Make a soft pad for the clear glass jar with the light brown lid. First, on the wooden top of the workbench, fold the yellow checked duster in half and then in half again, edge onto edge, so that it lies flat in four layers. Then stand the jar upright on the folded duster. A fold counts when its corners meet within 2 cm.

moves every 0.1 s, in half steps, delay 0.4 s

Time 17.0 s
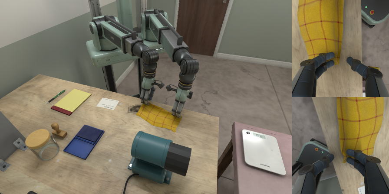C542 R501646403496599491449490414030t500476645i512523646m488523647e489584429 L539646380494599492551510586030t500524645i512477646m488477646e538584410

R493456477504552499500 L491456498497552503500
R489464466506568501500 L487464499495566503500
R486476454506578501500 L485476497493578504500
R483484450509582502500 L483484496492582502500
R484488446509584502500 L483488496492584502500
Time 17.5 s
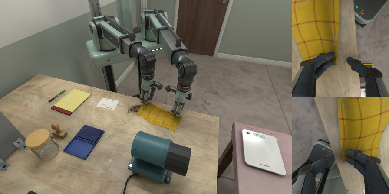C542 R502645403502600499443500418030t500476645i512523646m488523647e487583425 L540645381499600501557500582030t500524645i512477646m488477646e536583406

R484490446509584502500 L482490494490584502500
R486490446509584504500 L481490496490584502500
R488492445509584504500 L479492496490584500500
R496494444509584506500 L470494502490584500500
R510498443508582507500 L459496509489582498500
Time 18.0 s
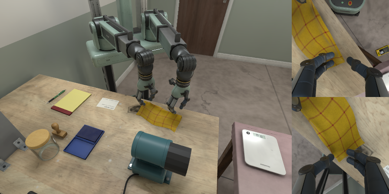C542 R499639395502600504409503459030t500476645i512523646m488523647e485579414 L536640381497600497591504541030t500524645i512477646m488477646e534579407

R537504441508574507500 L439504521491576498500
R560510444505564505500 L425510530493564497500
R568512455503546503500 L427514534496546499500
R558512467500530502500 L441512529496530499500
R535506482500516502500 L463506518498516498500
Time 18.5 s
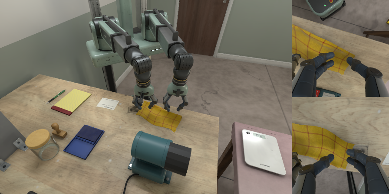C542 R497638383503600509402501519030t500476645i512523646m488523647e485578400 L531638380493600493598505481030t500524645i512477646m488477646e531578409

R517502492
hold
hold
hold
R505506503 L503506503500500502500
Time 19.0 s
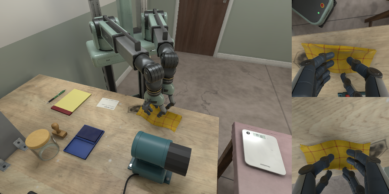C542 R509641374503599511414497550030t500476645i512523646m488523647e495580389 L518641386492599492586502450030t500524645i512477646m488477646e521580416

R511520506498500498500 L507518505
R516532507 L509530506500502502500
R513536505 L509536504
R507530503 L505532503
R502522502 L502522502
L500510502
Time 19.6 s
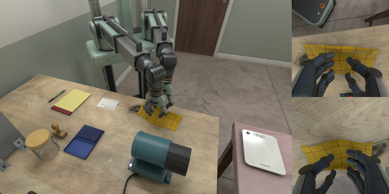C542 R510642374503599511414497551030t500476645i512523646m488523647e496581389 L517642386492599492586503449030t500524645i512477646m488477646e521581416

hold
L500504500
hold
Ri500500501 Lt500500501
hold
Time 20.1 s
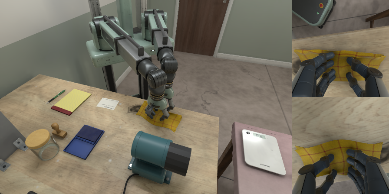C542 R512648374503599510414498551030t500476645i512523646m488523647e498586390 L518647387492599492585503448030t500524645i512477646m488477646e522585417

Rt500504501i500496501m500495500 Lt500496500i500504500m500505500
R502504500t500504500 Lt500495500
Rt500505500i500495500m500495500 Lt500495500m500505500
Rt500506500i500495500m500495500 Lt500495500i500504500m500505500
Ri500495500m500495500 Lt500495500m500505500
R500504500t500505500i500495500m500495500 Lt500495500i500504501m500505500
Rt500505500i500496500m500495500 Lt500495500m500505500
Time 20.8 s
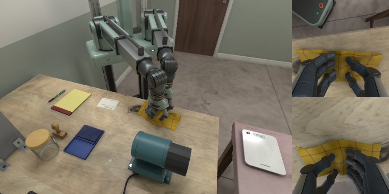C542 R512647374503599510414498551025t500478646i512521647m488520647e498586390 L518648387492599492585503448025t500522645i512479646m488480647e522586417

Rt500505500i500496500m500495500 Lt500495500i500504500m500505500
Rt500505500i500496501m500495500 Lt500495500i500505500m500505500
Rt500505500i500496501m500495500 Lt500495500m500505500
Rt500505500i500496501m500494500 Lt500495500i500504501m500505500
Rt500505500i500495500m500494500 L502506500t500495500i500504501m500506500
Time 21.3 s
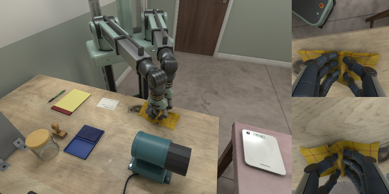C542 R512648375503599510414498551010t500486645i512515646m488512647e498586390 L518647387491599492585503448011t500514645i512484646m488488647e522586417

R502504500t500505500i500499500m500494499 L502506500t500495500i500505500m500506499
Rt500501499m500492499 L502506500t500494500i500503500m500507499
Rt500506498i500496499m500494498 L502504500t500496498i500503499m500505498
Rt500509496i500493498m500491496 Lt500492497i500506498m500508497
Rt500512495i500491497m500490495 Lt500489495i500510497m500511495
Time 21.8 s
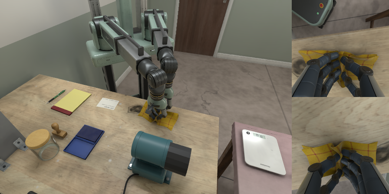C542 R512647375503599510414498551001t500491646i512511647m488508648e498586390 L518647387491599492585503448001t500509646i512488647m488492647e522586416

Lt500488495i500509497m500511495
Lt500489495
hold
L500504500
hold
R500504500
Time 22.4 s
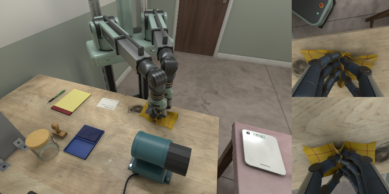C542 R512647375504599510414498551000t500492646i512509646m488506648e498586390 L518647387491599492585503448000t500506646i512491647m488494648e522585416

hold
hold
L500506498
hold
L500504500
L500504500
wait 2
R503488495500502498500 L503488495499500496500
R509470492496502493500 L508470490496500493500
R513440483493502487500 L513442483491500486500
R520416477490504482500 L520418477488500482500
R528404467487504476500 L528406469485500477500
R538404455484506473500 L540404457484500473500
R549414443484506471500 L551414442482502471500
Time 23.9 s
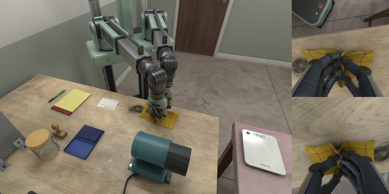C542 R513645374506599509414500552000t500493646i512508646m488506648e497584390 L519645385494599491585500448000t500506646i512492646m488494648e521584416

R557428433482506471500 L559428432482502471500
R561452430482506471500 L561452430482502471500
R552478438482506471500 L554478437482502471500
R525514464485504477500 L527514464485502477500
R492542493490502484500 L495542495490500484500
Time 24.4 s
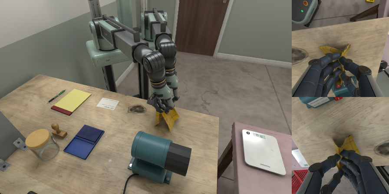C542 R519628366521598500417518553000t500493646i512508646m488506648e495570389 L526628378509598481584482449000t500506646i512492646m488494648e519570415

R460550525 L460550525494500491500
R437542542497500497500 L437544542
R425536551 L423536553
R419534554 L421534554
R423538551 L423538553
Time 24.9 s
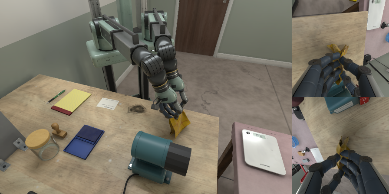C542 R527626356539591488425539553000t500493646i512508646m488506648e493571385 L534626368527592470578461451000t500505645i512492646m488494648e517571410

R426544548 L426544548
R432548545 L430548548
R436550544 L436550544
R446542536 L447542538
R459532529 L459534529
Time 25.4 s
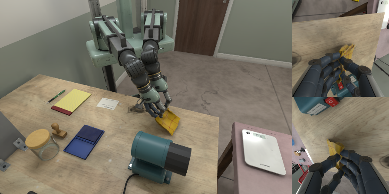C542 R512635366540591487425540552000t500493646i512508646m488506648e479578396 L518635378528591469577459451000t500505645i512492646m488494648e505579421

R477518515 L477518515
R490508508
hold
hold
L500498502
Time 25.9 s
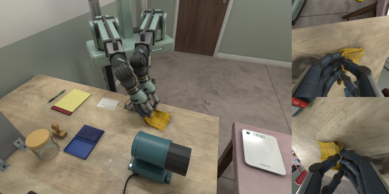C542 R501643374540591487425540552000t500493646i512508646m488506648e468586405 L507643385528591469577459451000t500505645i512492646m488494648e494586429

hold
hold
hold
R502500500
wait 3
Rt500510495i500494498m500491496 Lt500491496m500510496
Rt500502497i500501499m500499497 Lt500499498i500500499m500502498
Rt500490499i500510500m500510499 Lt500512500i500490500m500490499
Rt500484500i500515501m500516500 Lt500518500i500486500m500484499
Rt500484501m500516500 Lt500517501i500487501m500483500
Rt500491500m500510500 Lm500490500
